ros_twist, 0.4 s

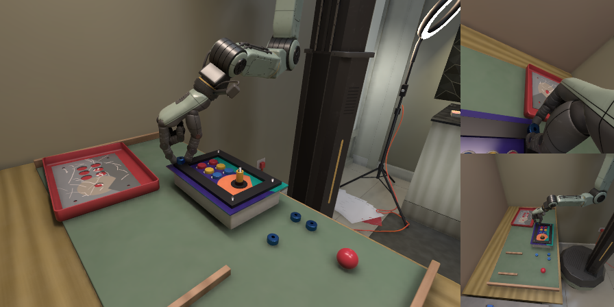R 480 269 894, 0 0 -100, 100 -4 0, 6, tips 20 38 148, 21 74 150, 9 54 76, -13 52 67. Base. Camera 525 861 1166, -26 -87 -41, -96 27 3

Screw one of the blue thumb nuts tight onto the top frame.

twist: {linear: {x: 0.000, y: -0.001, z: 0.000}, angular: {x: 0.00, y: -0.01, z: -1.27}}
gripper: {position: 0.000}
thumb: {thumb_x: 0.000, thumb_y: 0.000, thumb_z: 0.000}
index: {index_x: 0.000, index_y: 0.000, index_z: 0.000}
middle: {middle_x: 0.000, middle_y: 0.000, middle_z: 0.000}
ring: {ring_x: 0.000, ring_y: 0.000, ring_z: 0.000}
cmd_vel: {linear: {x: 0.000, y: 0.000}, angular: {z: 0.000}}
